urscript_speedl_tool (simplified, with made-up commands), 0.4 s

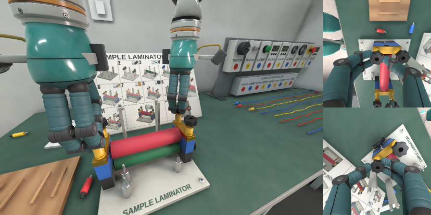R 47 121 262, 0 100 -1, -31 -1 -95, 20, tips 0 -20 145, 12 17 146, -12 18 146. L -113 120 146, 0 100 0, -28 0 96, 19, tips 0 20 145, 12 -18 146, -12 -16 146. Base. Head 0 26. Camera 267, 0 44 90, 100 0 0

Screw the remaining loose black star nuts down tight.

right: speedl(in_tool([0.000, 0.000, 0.001, -0.01, 0.01, 2.17]), a=5)
right: rq_move(245)
right: set_thumb([0.000, 0.013, -0.008])
right: set_index([0.000, -0.011, -0.006])
right: set_middle([0.000, -0.013, -0.006])
left: speedl(in_tool([-0.001, -0.010, 0.002, -0.01, 0.01, 2.05]), a=5)
left: rq_move(246)
left: set_thumb([0.000, 0.000, 0.000])
left: set_index([0.000, 0.000, 0.000])
left: set_middle([0.000, 0.000, 0.000])
set_base([0.000, 0.000, 0.000])
set_head([0.00, 0.00])
